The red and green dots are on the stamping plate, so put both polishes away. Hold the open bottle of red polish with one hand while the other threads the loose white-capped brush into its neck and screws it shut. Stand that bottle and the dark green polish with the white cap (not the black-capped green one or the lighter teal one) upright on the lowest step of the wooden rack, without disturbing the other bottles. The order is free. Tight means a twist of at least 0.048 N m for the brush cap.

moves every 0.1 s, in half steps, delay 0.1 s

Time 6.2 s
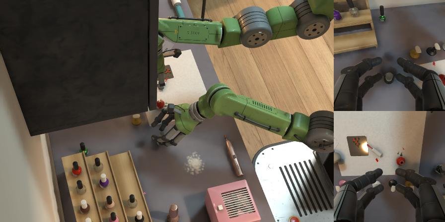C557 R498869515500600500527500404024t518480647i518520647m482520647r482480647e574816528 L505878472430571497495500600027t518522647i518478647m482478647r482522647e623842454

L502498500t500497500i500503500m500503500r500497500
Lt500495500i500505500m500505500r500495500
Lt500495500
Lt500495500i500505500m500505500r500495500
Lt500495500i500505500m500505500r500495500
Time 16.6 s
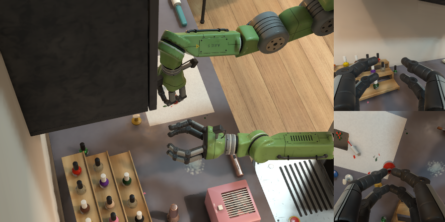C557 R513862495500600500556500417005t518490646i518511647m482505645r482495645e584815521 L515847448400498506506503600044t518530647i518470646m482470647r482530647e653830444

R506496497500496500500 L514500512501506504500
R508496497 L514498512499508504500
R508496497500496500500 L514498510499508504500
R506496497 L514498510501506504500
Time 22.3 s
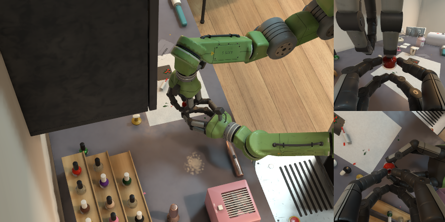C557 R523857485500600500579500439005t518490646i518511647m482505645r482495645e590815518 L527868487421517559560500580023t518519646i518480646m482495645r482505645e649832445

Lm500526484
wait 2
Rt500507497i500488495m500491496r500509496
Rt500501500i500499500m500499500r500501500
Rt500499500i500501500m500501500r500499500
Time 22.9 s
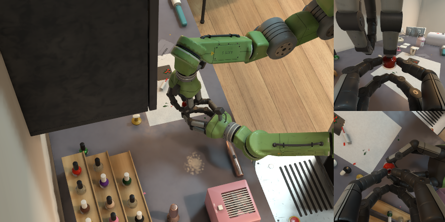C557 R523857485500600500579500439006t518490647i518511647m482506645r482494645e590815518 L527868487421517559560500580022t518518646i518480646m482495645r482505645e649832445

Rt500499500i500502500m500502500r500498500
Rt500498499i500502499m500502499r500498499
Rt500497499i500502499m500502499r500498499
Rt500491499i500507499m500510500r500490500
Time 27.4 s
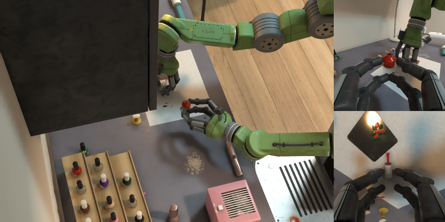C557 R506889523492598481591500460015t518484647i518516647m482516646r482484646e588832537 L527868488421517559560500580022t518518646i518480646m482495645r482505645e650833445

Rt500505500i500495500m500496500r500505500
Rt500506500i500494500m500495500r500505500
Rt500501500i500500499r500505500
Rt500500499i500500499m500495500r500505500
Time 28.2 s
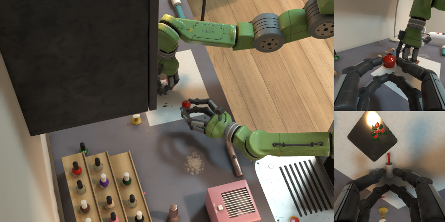C557 R506889523492598481591500460011t518487647i518514647m482507647r482493647e588832537 L527868488421517559560500580022t518518646i518480646m482495645r482505645e650833445

Rt500516493i500478489m500480488r500520488
Rt500517492i500475488m500478487r500522487
Rt500517492i500476488r500522487
hold
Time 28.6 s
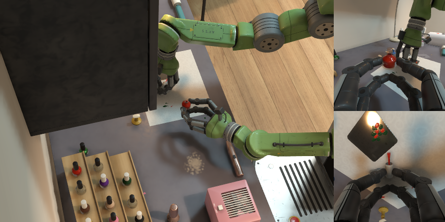C557 R506889523492598481591500460007t518489646i518512646m482505645r482495645e588832537 L527868488421517559560500580022t518518646i518480646m482495645r482505645e650833445

hold
R502494500
R502486500
R502472500
R502460500
R502450500
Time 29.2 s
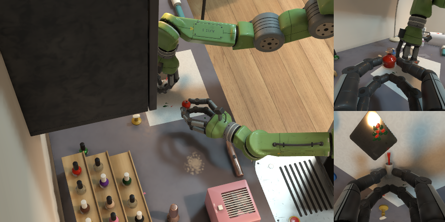C557 R506886523491598481591500460007t518489646i518512646m482505645r482495645e588831537 L527868488421517559560500580022t518518646i518480646m482495645r482505645e650833445

R502448500
R502458500
R502472500
R502486500
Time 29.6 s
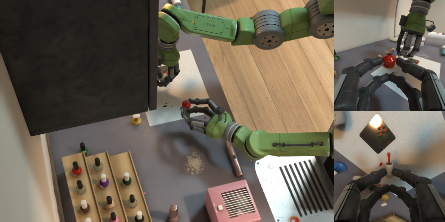C557 R506877523491598481591500460007t518489646i518512646m482505645r482495645e587828537 L527868488421517559560500580022t518518646i518480646m482495645r482505645e650833445

hold
Lt500481492i500529486
hold
R502496498
R507490491
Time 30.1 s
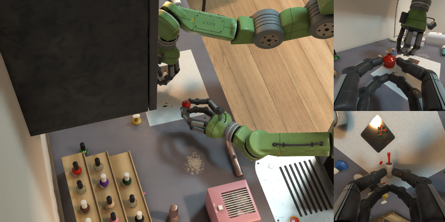C557 R506876523492598481591500460007t518489646i518512646m482505645r482495645e587827537 L527868488421517559560500580022t518519646i518480646m482495645r482505645e650833445

R510482486
R508474489507492507500
R500472498517482516500
R477484524529464528500
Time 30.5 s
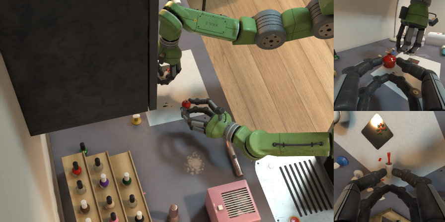C557 R506871521487598486594507465007t518489646i518512646m482505645r482495645e589827536 L527868488421517559560500580022t518519646i518480646m482495645r482505645e650833445

R455500549542448536500
R438506560551436543500
R434506559558428546500
R436500544564424545500
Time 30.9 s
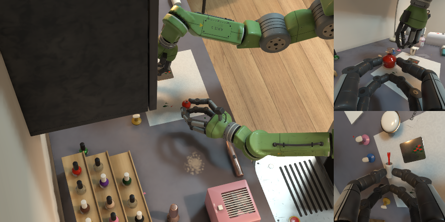C557 R494872533461592507591538515007t518489646i518512646m482505645r482495645e593831535 L527868488421517559560500580022t518519646i518480646m482495645r482505645e650833445

R442492529565422543500
R447482510569424540500
R453478497571428540500
R461472482573430539500
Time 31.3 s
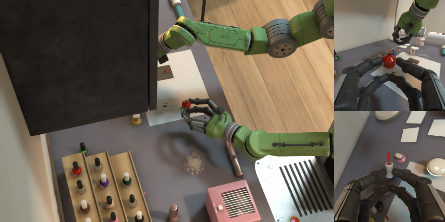C557 R481869536431570516555536576007t518489646i518512646m482505645r482495645e600837535 L527868488421517559560500580022t518519646i518480646m482495645r482505645e650833445

R466464473575432541500
R474458463579436542500
R483450458582442544500
R495444452582448548500
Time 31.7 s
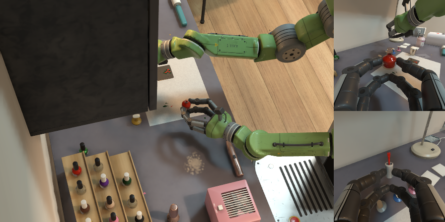C557 R474859529408539510508493599007t518489646i518512646m482505645r482495645e608842535 L527868488421517559560500580022t518519646i518480646m482495645r482505645e650833445

R503436451583454552500
R515434451585460554500
R523426452586466558500
R532428457582474560500
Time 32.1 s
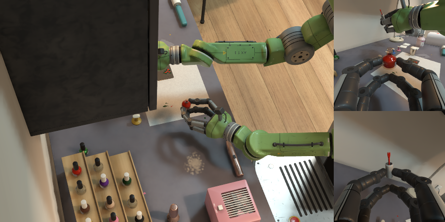C557 R476844519400501493495437578007t518489646i518512646m482505645r482495645e615845536 L527868487421517559560500580022t518519646i518480646m482495645r482505645e650833445

R541428461580480561500
R549428464578484563500
R556426469581488567500
R565432474584490570500
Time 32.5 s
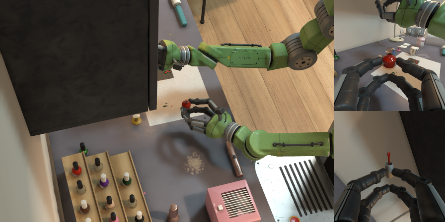C557 R486829511410467472524408532007t518489646i518512646m482505645r482495645e619854537 L527868487421517559560500580022t518519646i518480646m482495645r482505645e650833445

R571446473584492570500
R574468470584490570500
R576488468586490570500
R581516463585488568500
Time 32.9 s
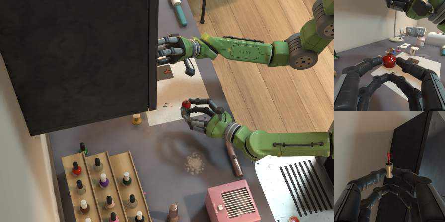C557 R501821504433454442566427482007t518489646i518512646m482505645r482495645e620855539 L527868488421517559560500580022t518519646i518480646m482495645r482505645e650833445

R587538460583486566500
R589558460578482563500
R587570462572480558500
R570568471554482546500
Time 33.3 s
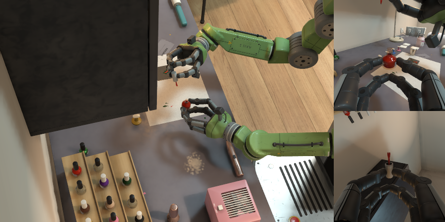C557 R520832495459470414591480463007t518489646i518512646m482505645r482495645e622856540 L527868488421517559560500580022t518519646i518480646m482495645r482505645e650833445

R550558480535486531500
R529540490519492517500
R512524496
R504510499
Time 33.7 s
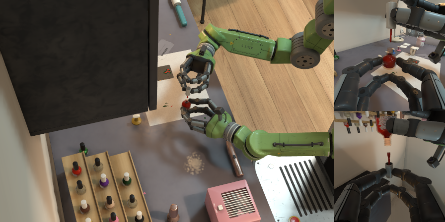C557 R527842492468479408594500467007t518489646i518512646m482505645r482495645e623856540 L527868488421517559560500580022t518519646i518480646m482495645r482505645e650833445

R502502500500498500500
hold
hold
R502500500
R500502500
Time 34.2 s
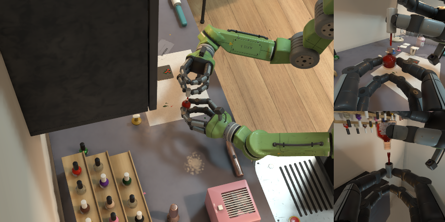C557 R527842492469479407595500468007t518489646i518512646m482505645r482495645e623856540 L527868488421517559560500580022t518519646i518480646m482495645r482505645e650833445

R500508500
R500512500
R502514500
R502516500
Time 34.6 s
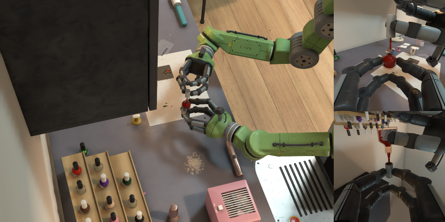C557 R526845492469479407595500468007t518489646i518512646m482505645r482495645e623856540 L527868488421517559560500580022t518519646i518480646m482495645r482505645e650833445

R502516500
R502514500
R502510500
hold
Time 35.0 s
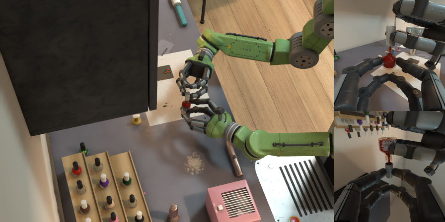C557 R527848492469479407595500468007t518489646i518512646m482505645r482495645e622856540 L527868488421517559560500580022t518519646i518480646m482495645r482505645e650833445

R502500500
hold
hold
hold
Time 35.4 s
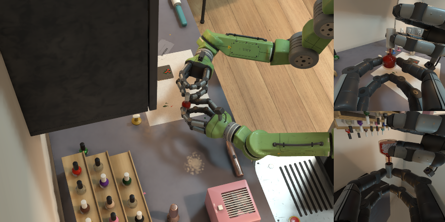C557 R527848492469479407595500468007t518489646i518512646m482505645r482495645e622856540 L527868488421517559560500580022t518519646i518480646m482495645r482505645e650833445

hold
hold
hold
hold
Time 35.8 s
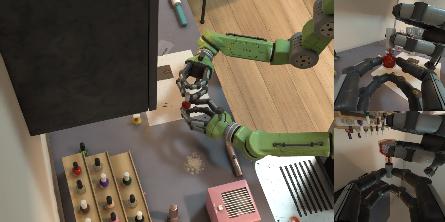C557 R527848492469479407595500468007t518489646i518512646m482505645r482495645e622856540 L527868488421517559560500580022t518519646i518480646m482495645r482505645e650833445

hold
hold
hold
hold
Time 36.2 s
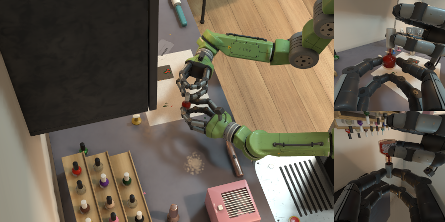C557 R527848492469479407595500468007t518489646i518512646m482505645r482495645e622856540 L527868488421517559560500580022t518519646i518480646m482495645r482505645e650833445

hold
hold
hold
hold
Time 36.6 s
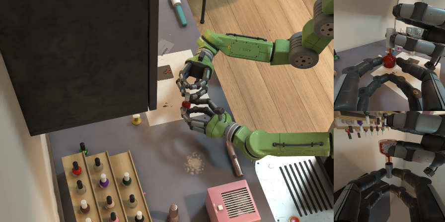C557 R527848492469479407595500468007t518489646i518512646m482505645r482495645e622856540 L527868488421517559560500580022t518519646i518480646m482495645r482505645e650833445

hold
hold
hold
hold
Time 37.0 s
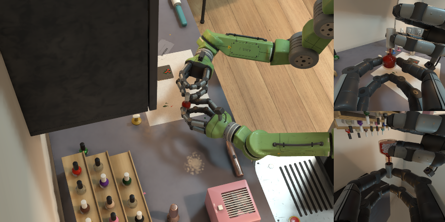C557 R527848492469479407595500468007t518489646i518512646m482505645r482495645e622856540 L527868488421517559560500580022t518519646i518480646m482495645r482505645e650833445

hold
R502502498
hold
R500502500
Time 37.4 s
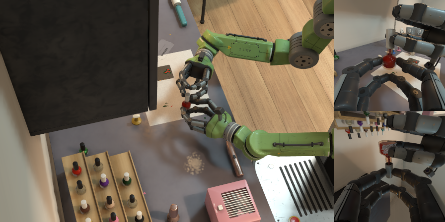C557 R526849492469479407595500468007t518489646i518512646m482505645r482495645e622856540 L527868488421517559560500580022t518519646i518480646m482495645r482505645e650833445

R500502500
R502504500
R504504499
hold
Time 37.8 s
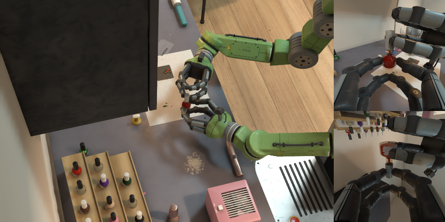C557 R526850492469479407595500468007t518489646i518512646m482505645r482495645e622856540 L527868488421517559560500580022t518519646i518480646m482495645r482505645e650833445

hold
hold
hold
hold
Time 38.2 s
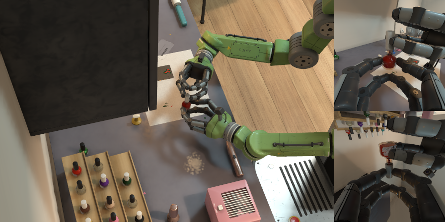C557 R526850492469479407595500468007t518489646i518512646m482505645r482495645e622856540 L527868488421517559560500580022t518519646i518480646m482495645r482505645e650833445

hold
hold
hold
hold
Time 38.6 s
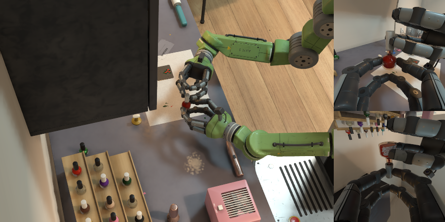C557 R526850492469479407595500468007t518489646i518512646m482505645r482495645e622856540 L527868488421517559560500580022t518519646i518480646m482495645r482505645e650833445

hold
hold
R504500499
Lt500480491i500528487
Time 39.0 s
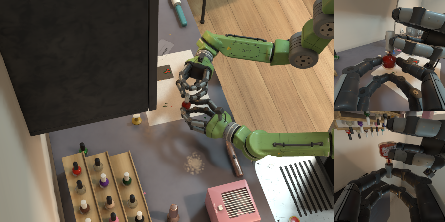C557 R526850492469479407595500468007t518489646i518512646m482505645r482495645e622856540 L527868488421517559560500580022t518519646i518480646m482495645r482505645e650833445

R504500501
hold
R502502500
hold
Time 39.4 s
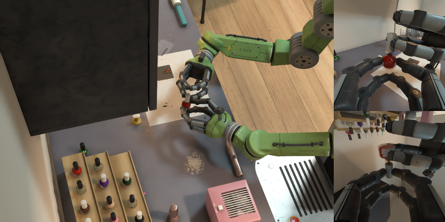C557 R527850492469479407595500468007t518489646i518512646m482505645r482495645e622856540 L527868488421517559560500580022t518518646i518480646m482495645r482505645e650833445

R500504498
R500506500
R502504500 L502500500
hold
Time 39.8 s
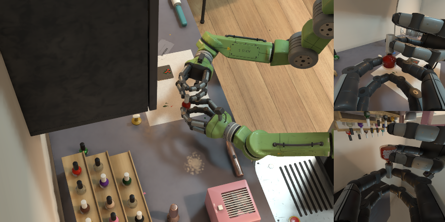C557 R526851492469479407595500468007t518489646i518512646m482505645r482495645e622856540 L527868487421517559560500580022t518518646i518480646m482495645r482505645e650833445

hold
hold
hold
hold
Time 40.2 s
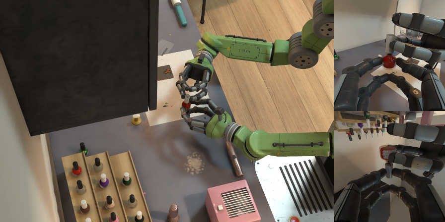C557 R526851492469479407595500468007t518489646i518512646m482505645r482495645e622856540 L527868488421517559560500580022t518518646i518480646m482495645r482505645e650833445

hold
Ri500477489
Rt500510496i500487495m500488494r500512494
Rt500501500i500499500m500499500r500501500
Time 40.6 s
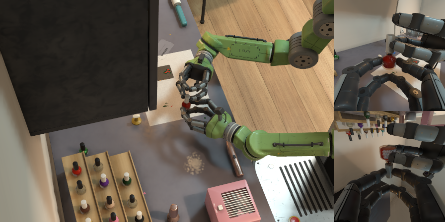C557 R526851492469479407595500468007t518489646i518512646m482506645r482495645e622856540 L527868488421517559560500580022t518518646i518480646m482495645r482505645e650833445

Rt500499500i500501500m500501500r500499500
Rt500499500i500501500m500501500r500499500
Rt500498499i500501499m500502499r500498499
Rt500498499i500502499m500502499r500498499
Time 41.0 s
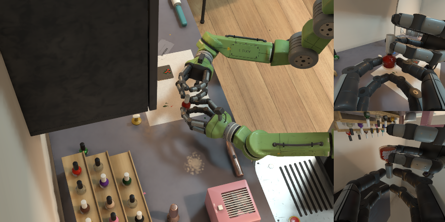C557 R526851492469479407595500468012t518486647i518514647m482508646r482493646e622856540 L527868488421517559560500580022t518518646i518480646m482495645r482505645e650833445

Rt500491500i500508500m500511500r500488500
Ri500509500m500512501r500488501
Rt500495500i500505500r500489501
Rt500499500i500501500m500506501
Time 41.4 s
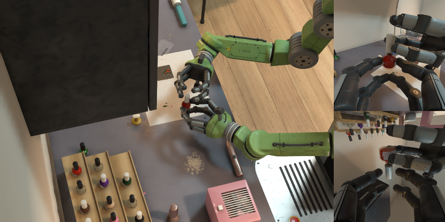C557 R526851492469479407595500468027t518478646i518522646m482518646r482482646e622856540 L527868488421517559560500580022t518518646i518480646m482495645r482505645e650833445

R502498500504500499500
R502496498514500496500
R501490494527500492500r500499500
R500484490542500485500
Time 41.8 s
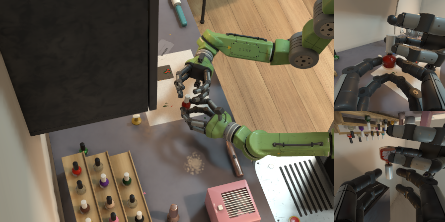C557 R526851492468489406595500468026t518479646i518521646m482521647r482480646e623856540 L527868488421517559560500580022t518518646i518480646m482495645r482505645e650833445

R500482486557500479500
R498480484569500475500
R497482482573500475500
R495484483575500474500
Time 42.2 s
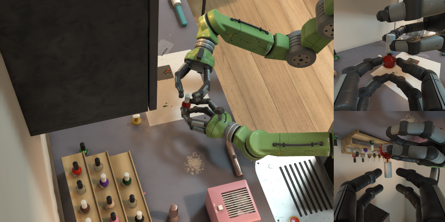C557 R526849488471537412595500468026t518479646i518521646m482521647r482479646e616853540 L527868488421517559560500580022t518518646i518480646m482495645r482505645e650833445

R495488483577500474500
R495492483577500472500
R497496482575498472500
R496500484573498475500
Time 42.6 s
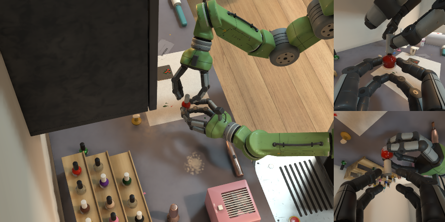C557 R525849486482581445595499468026t518479646i518521646m482521647r482479646e598843532 L527868488421517559560500580022t518518646i518480646m482495645r482505645e650833445

R496502484571496477500
R498504486566496480500
R502506490556498481500
R505506493542498485500
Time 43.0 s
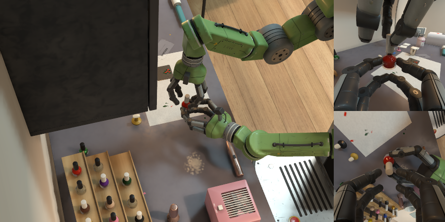C557 R524850485496599487595500470026t518479646i518521646m482521647r482479646e590823520 L527868487421517559560500580022t518518646i518480646m482495645r482505645e650833445

R503502495527498492500
hold
R504500501504500499500
R504500501
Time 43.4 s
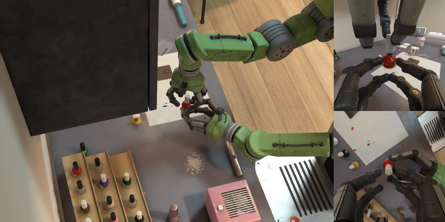C557 R524851484500600500596500471026t518479646i518521646m482521647r482479646e589816517 L527868487421517559560500580022t518518646i518480646m482495645r482505645e650833445

hold
Rt500503500i500498500m500497500r500503500
Rt500504500i500496500m500495500r500504500
Rt500504500m500495500r500504500
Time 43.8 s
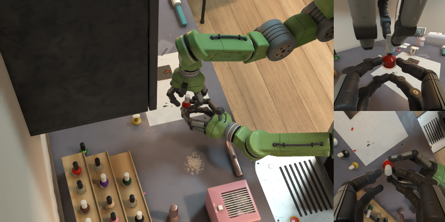C557 R525851484500600500596500471022t518481646i518519646m482519647r482481646e589816517 L527868487421517559560500580022t518518646i518480646m482495645r482505645e650833445

Rt500504500i500496500m500495500r500504500
Rt500504500i500496500m500495500r500504500
Rt500504500i500496500m500495500r500504500
Rt500504500i500496500m500495500r500505500
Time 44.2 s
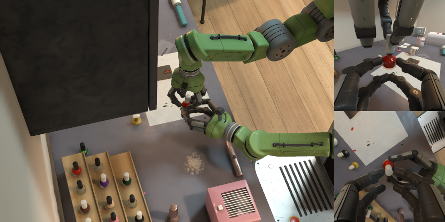C557 R525851484500600500596500471014t518485646i518515646m482513647r482485646e589816517 L527868487421517559560500580022t518518646i518480646m482495645r482505645e650833445

Rt500499500i500499500m500495500r500505500
Rt500499500i500501500m500495500r500505500
Rm500495500r500505500
Rm500495500r500505500
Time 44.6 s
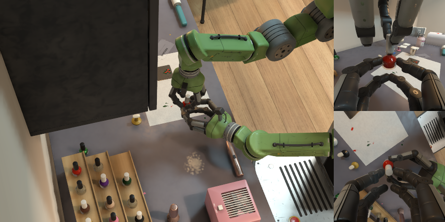C557 R525851484500600500596500471015t518485647i518515647m482508647r482491647e589816517 L527868487421517559560500580022t518518646i518480646m482495645r482505645e650833445

Rr500505500
Rt500505498i500494498m500494497r500505497
Rt500512496i500484494m500484492r500515493
Rt500518492i500475488m500475485r500523486
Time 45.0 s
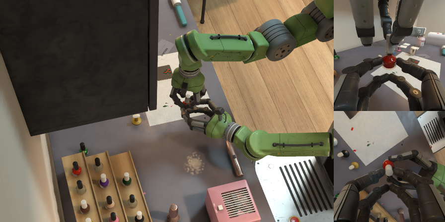C557 R525851484500600500596500471011t518487646i518514646m482505646r482493646e589816517 L527868487421517559560500580022t518518646i518480646m482495645r482505645e650833445

Rt500518492i500475488m500475485r500525486
R502498500500504500500i500475488m500475485
R500500502500514500500
R498500502500532500500
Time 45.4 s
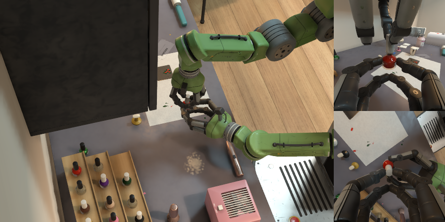C557 R524851484500600500594500467009t518487646i518513646m482504646r482494646e589816517 L527868487421517559560500580022t518518646i518480646m482495645r482505645e650833445

R495498505500558500500
R491498507500582500500
R492498511500600500500
R492498515500608500500
